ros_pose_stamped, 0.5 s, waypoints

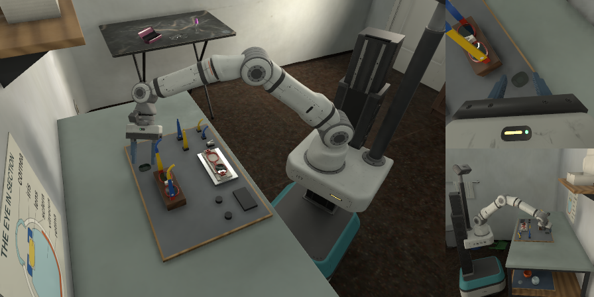R 617 -422 43, 48 36 -80, 60 -80 1, 55. Base. Camera 987 247 741, -57 -48 -67, -65 76 0
pose: {position: {x: 0.6168, y: -0.4222, z: 0.0428}, orientation: {x: -0.899, y: -0.303, z: -0.301, w: 0.099}}
gripper: {position: 0.0547}
base: {forward: 0.0000, left: 0.0000, turn_left: 0.000}

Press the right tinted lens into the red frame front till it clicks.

pose: {position: {x: 0.6194, y: -0.4203, z: 0.0353}, orientation: {x: -0.897, y: -0.308, z: -0.300, w: 0.101}}
